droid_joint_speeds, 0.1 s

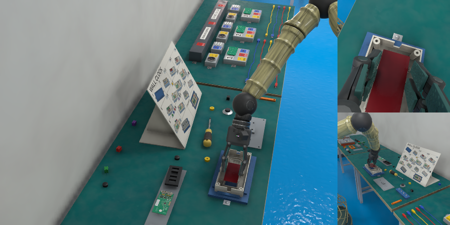R joints 119 38 41 124 -49 -26 123, 564 -32 75, -12 56 -82, 98 21 0, 48. Torso joints 616. Base. Camera 228 1042 1105, 40 -71 -58, -87 -49 0

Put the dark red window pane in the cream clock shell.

[0.00, 0.00, 0.00, 0.00, 0.00, 0.00, 0.00, 0.65, 0.000, 0.000, 0.000, 0.00]
